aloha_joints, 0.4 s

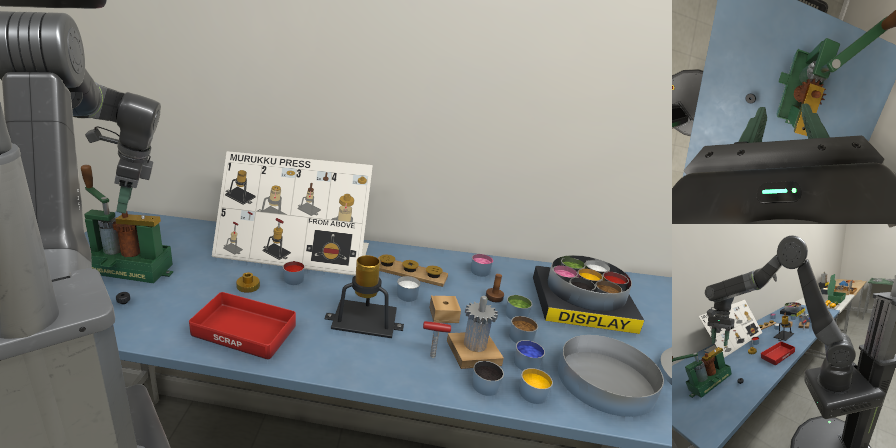R joints 23 35 72 19 67 82, 576 -207 1050, 23 24 -94, 92 -37 13, 50. Torso joints 469. Base. Camera -604 -27 1533, 75 -50 -43, -54 -84 3
[0.395, 0.605, 1.252, 0.340, 1.178, 1.423, 0.46, 0.469, 0.000, 0.000, 0.000]

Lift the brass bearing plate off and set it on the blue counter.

[0.455, 0.759, 1.127, 0.451, 1.147, 1.710, 0.46, 0.469, 0.000, 0.000, 0.000]
